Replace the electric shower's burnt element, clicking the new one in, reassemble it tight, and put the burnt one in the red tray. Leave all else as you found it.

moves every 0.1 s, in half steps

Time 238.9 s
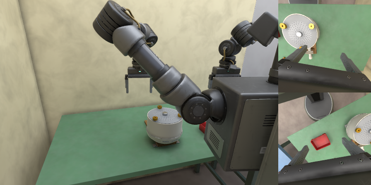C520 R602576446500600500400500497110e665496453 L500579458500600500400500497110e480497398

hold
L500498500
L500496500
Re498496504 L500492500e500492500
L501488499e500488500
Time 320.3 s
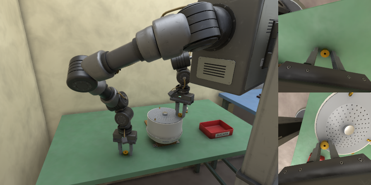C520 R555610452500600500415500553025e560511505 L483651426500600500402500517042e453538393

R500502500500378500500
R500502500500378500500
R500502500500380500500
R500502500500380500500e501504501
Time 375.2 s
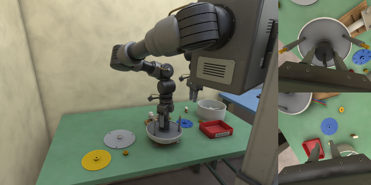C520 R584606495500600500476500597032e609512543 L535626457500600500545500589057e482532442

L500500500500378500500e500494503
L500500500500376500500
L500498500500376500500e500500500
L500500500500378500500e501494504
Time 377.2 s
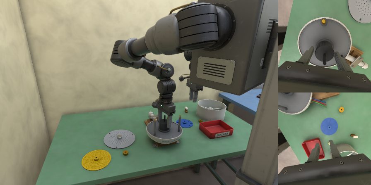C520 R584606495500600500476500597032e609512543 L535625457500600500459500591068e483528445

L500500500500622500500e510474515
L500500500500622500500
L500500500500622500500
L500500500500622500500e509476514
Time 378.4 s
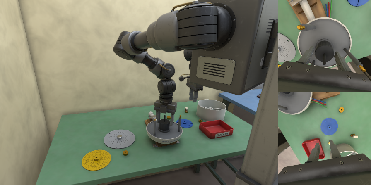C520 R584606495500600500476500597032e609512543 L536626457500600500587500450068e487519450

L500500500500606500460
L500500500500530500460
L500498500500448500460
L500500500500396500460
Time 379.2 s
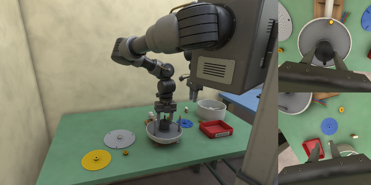C520 R584606495500600500476500597032e609512543 L535625457500600500597500522057e484526446

L501500499500382500500
L501500499500382500500e493520487
L501500499500382500500
L501500499500382500500
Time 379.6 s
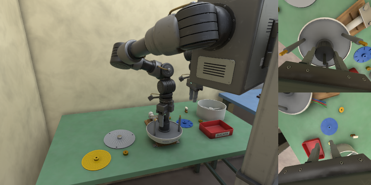C520 R584606495500600500476500597032e609512543 L535625457500600500551500586057e482530443

L501500499500382500500e497516492
L501500499500382500500e501496504
L501500499500382500500
L500500500500382500500e503502500
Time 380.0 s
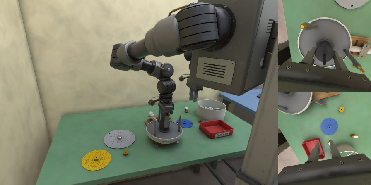C520 R584606495500600500476500597032e609512543 L535625457500600500474500597057e482531443

L501500501500380500500e501492504
L501500501500380500500
L501500501500380500500e501504499
R500500500 L500500500500382500500e503496503
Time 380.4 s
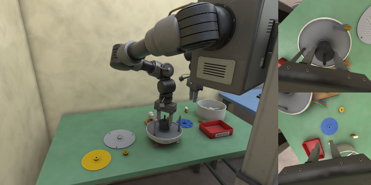C520 R584606494500600500476500597032e609512543 L535625457500600500412500547057e482531443

L500500500500390500500
L500496500500428500500
L500494500500468500500
hold
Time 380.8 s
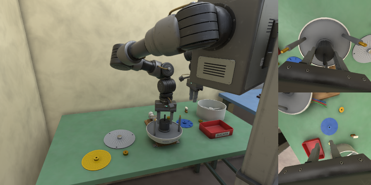C520 R584606494500600500476500597032e609512543 L535624457500600500400500507057e482531443

hold
hold
L500482500
L500462500e499464513
L500432500e502422527
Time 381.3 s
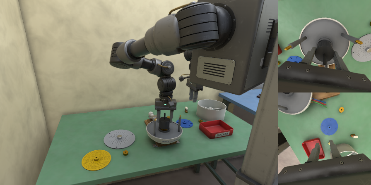C520 R584606495500600500476500597032e609512543 L535621457500600500400500507057e482528444

L501408499e500400528
L501394499e503386525
R500500497 L499398496e502388516
R483498486 L481424485e484410499
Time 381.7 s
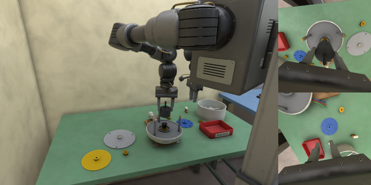C520 R584606494500600500476500597032e609512543 L535602457500600501400500507057e482507448

R463496472 L460450467
R437492453 L433478446
R417492436e393484449 L413496432
R406490428e380472433 L403506422
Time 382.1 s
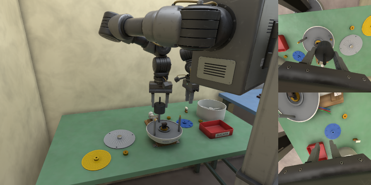C520 R573605486500600500476500597032e594511537 L524596448500600500400500507057e471500439

R406492428e390474429 L403508419
R409492427e404488426 L407508420
R409492427e416496426 L407506423
R409492427e424498426 L409508425
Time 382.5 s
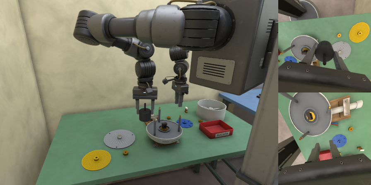C520 R555604472500600500476500597032e574508522 L505597433500600500400500507057e454501415

R407494429e431498424 L410508426
R414504436 L421508434
R429516444e467506457 L437504450e475510391
R457542467e474532458 L463502469
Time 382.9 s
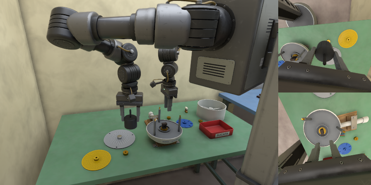C520 R538604459501600500476500597032e562509508 L489599420500600500400500507057e445502389

R481564487e493560476 L483500486
R499572499 L494500497
R503564503
R501546501
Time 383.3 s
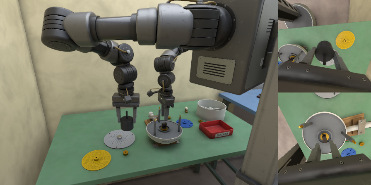C520 R535617457500600500476500597032e561520504 L487599418500600500400500507057e444503384

R500526500
hold
hold
R501500501
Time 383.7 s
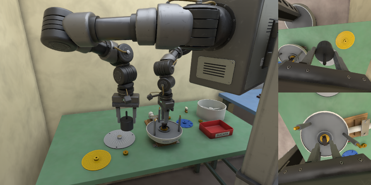C520 R535620457500600500476500597032e562522503 L487599418500600500400500507057e444503384

hold
hold
R500516500
R501532499
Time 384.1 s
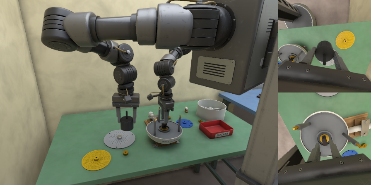C520 R535621458500600500476500597032e562523503 L487599418500600500400500507057e444503384

R501532499
R500522500
R499512501
R500506500500500500468
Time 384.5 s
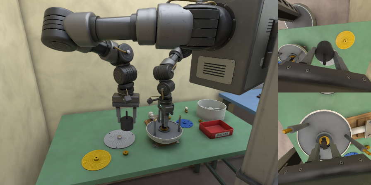C520 R535627458500600500476500597032e562527502 L487599418500600500400500507057e444503384

R501502499
R501502499
hold
hold
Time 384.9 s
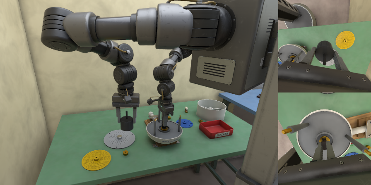C520 R535627457500600501476500597012e562527502 L487599418500600500400500507057e444503384

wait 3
R500492500
R500480500
R500464500
R501456501
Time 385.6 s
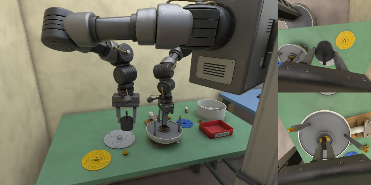C520 R535624457500600500476500597012e562525503 L487599418500600500400500507057e444503384

R501434501
R500412500
R500398500
R504402501500502500500
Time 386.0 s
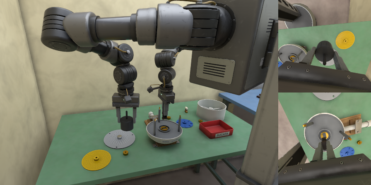C520 R535608457500600500476500597012e561513506 L487599418500600500400500507057e444503384

R521422504500514500500e502426513
R541448509499528499500e507438521
R572476518499538499500e520464534
R598496523499542499500e529476539 Le500502500
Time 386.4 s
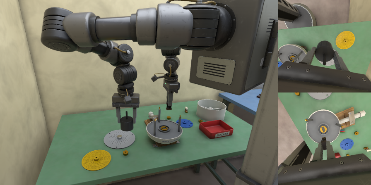C520 R543596459500600500492500600012e563502510 L487599418500600500400500507057e444503384

R611504527500542500500e532484539
R615510526500542500500e532504539
R612520526500542500500e534526539
R609532526499542499500e537540536
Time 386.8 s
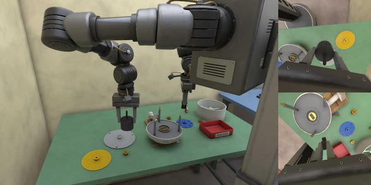C520 R565598464499600500521500598012e570502518 L487599418500600500400500507057e444503384

R605548524500544497500
R601556523500544497500
R596564522500542500500
R595564523500542500500
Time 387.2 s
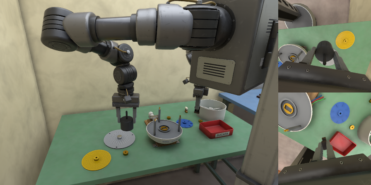C520 R585609469500600500548500588012e578515525 L487599418500600500400500507057e444503384

R598564523500542500500
R595564523501542499500e594594536
R596564522501542499500e612590537
R591562522500542500500
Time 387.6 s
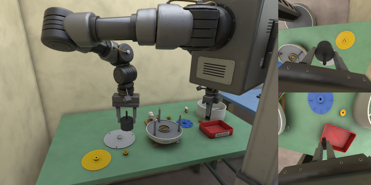C520 R604622473501600500572500570012e596534532 L487599418500600500400500507057e444503384

R577550519501542501500e645566532
R561540515501542501500e633552521
R537524508500542500500
R518512504500540500500
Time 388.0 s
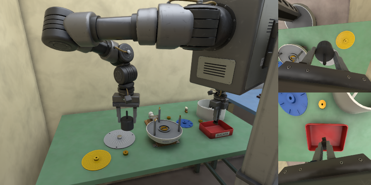C520 R616630476500600500589500546012e621544537 L487599418500600500400500507057e444503384

R506504500500526500500
hold
R500500500 L500500500
hold
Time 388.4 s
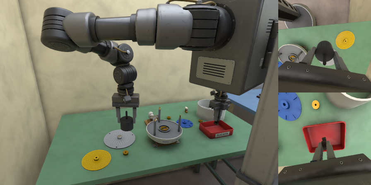C520 R617631476500600500593500536012e623544537 L487599418500600500400500507057e444503384

hold
R500522500e538522495
R499546499e571540488
R501556499e578544484
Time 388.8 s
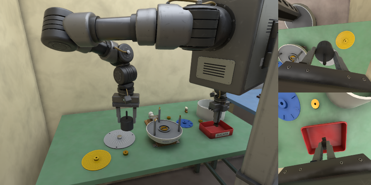C520 R617635476501600500593499536012e629548536 L487599418500600500400500507057e444503384

R501552501e561532487
R501536501
R500522500
R499510499
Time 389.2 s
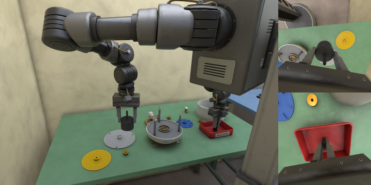C520 R617643477500600500593500536012e638553534 L487599418500600500400500507057e444503384

R499504499500500500519
R500502500
hold
hold
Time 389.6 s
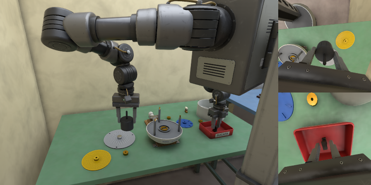C520 R617643477500600500593500536031e639553534 L487599418500600500400500507057e444503384

hold
hold
hold
hold
R500480500
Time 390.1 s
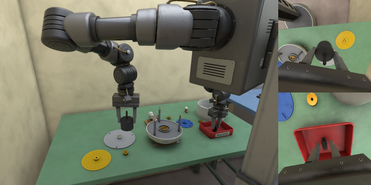C520 R617643477500600500593500536031e639553534 L487599418500600500400500507057e444503384

R500458503500500500518
R493444518500502500500
R483444540500506500500
R472450568500508500500
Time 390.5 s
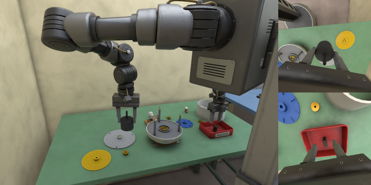C520 R616634480500600500594500534049e635546538 L487599418500600500400500507057e444503384

R466460589500508500500
R460466604500508500500
R460470607500510500500e534426525
R457476607500510500500
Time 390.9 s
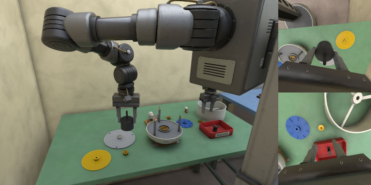C520 R608627499500600500596500528049e642531544 L487599418500600500400500507057e444503384

R457486607500508500500
R456492608500508500500
R459498608500508500500
R460502604500508500500
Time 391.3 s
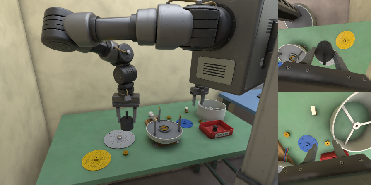C520 R600625520500600500597500523049e646524546 L487599418500600500400500507057e444503384

R463510598500510500500e484486504
R467530582501510501500
R474552567503508500500
R482562547501508499500
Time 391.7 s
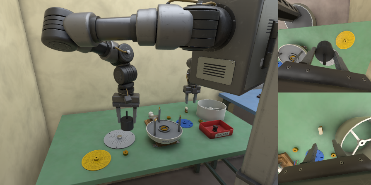C520 R593630537500600500599500517049e642524546 L487599418500600500400500507057e444503384

R486556534500508500500
R495538520501508501500
R497520511501508501500
R499508504
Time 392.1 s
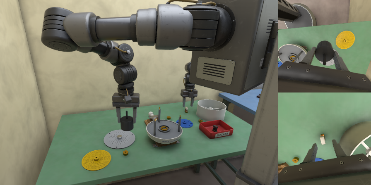C520 R591639542500600500599500512049e638529545 L487599418500600500400500507057e444503384

hold
hold
hold
R497504503500502500482
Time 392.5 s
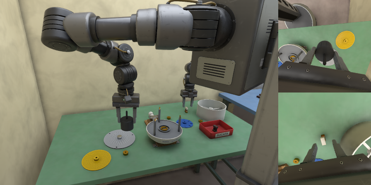C520 R591639543500600500599500511049e638530545 L487599418500600500400500507057e444503384

R493508507
R492518506
R496524501
R500524500
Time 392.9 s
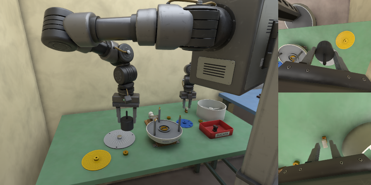C520 R590643543500600500600500510031e636532544 L487599418500600500400500507057e444503384

R501514501
R500508500
R501504499500500500468
hold
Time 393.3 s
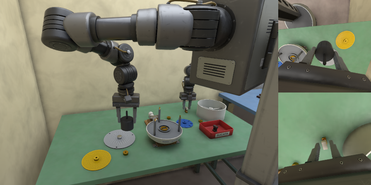C520 R590644544500600500600500510026e636533543 L487599418500600500400500507057e444503384

R500502500
hold
hold
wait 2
R500486500500502500500
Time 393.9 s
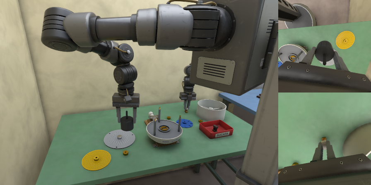C520 R590644544500600500600500510012e636533543 L487599418500600500400500507057e444503384

R497468494500506500500
R484448476500518500500
R471436455500530500500e489470509
R457432433500538500500
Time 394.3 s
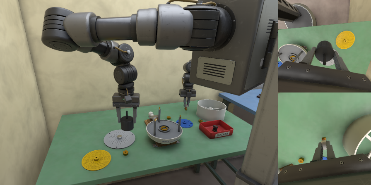C520 R587636539500600500600500498012e636529545 L487599418500600500400500507057e444503384

R450436420500538500500
R447440414500538500500
R445442416500540500500
R444442414499540499500e424482492
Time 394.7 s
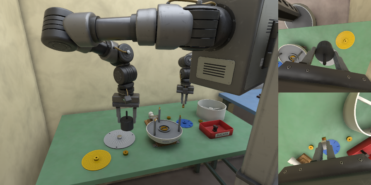C520 R577623523499600500596501472012e627527545 L487599418500600500400500507057e444503384

R444442414499540499500e404460490
R445440413499540499500e394440486
R445440413500540500500e388430477
R445440413500538500500e395438470
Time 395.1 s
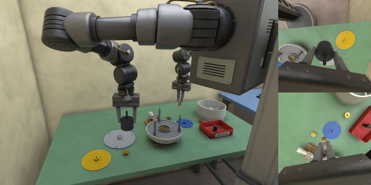C520 R566612506500600500585501448012e607516542 L487599418500600500400500507057e444503384

R447442414499540499500e396440460
R447444414499540499500e399442452
R445448410499540499500e402452443
R442458407500540500500e402456435
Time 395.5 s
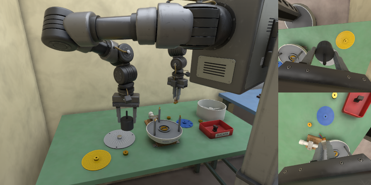C520 R555600489500600500568500427012e587505533 L487599418500600500400500507057e444502384

R438472403499540501500e404462426 Le499502499
R438484403500540500500e410478420
R438488403500540500500
R441498406499540501500
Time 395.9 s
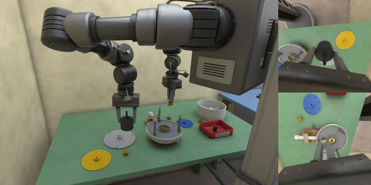C520 R543596470501600500546500411012e569501517 L487599418500600500400500507057e444503384

R448508419499538501500
R465532444499530501500
R481558471500522500500
R494584492
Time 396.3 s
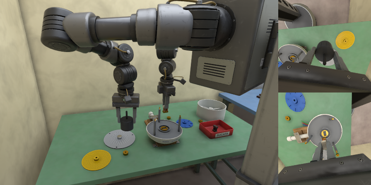C520 R535602457500600500526500403012e561508506 L487599418500600500400500507057e444503384

R500598500
R501590501
R501572501
R501546499
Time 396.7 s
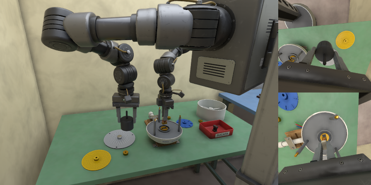C520 R535619458501600500525500403012e562521504 L487599418500600500400500507057e444503384

R501524499
R500508500
hold
R501500501500502500500
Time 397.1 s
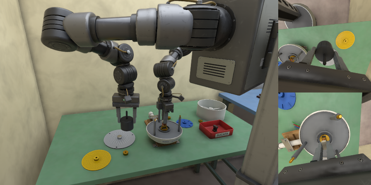C520 R535623457500600500525500403012e562524503 L487599418500600500400500507057e444503384

hold
hold
R501508499
R501514499
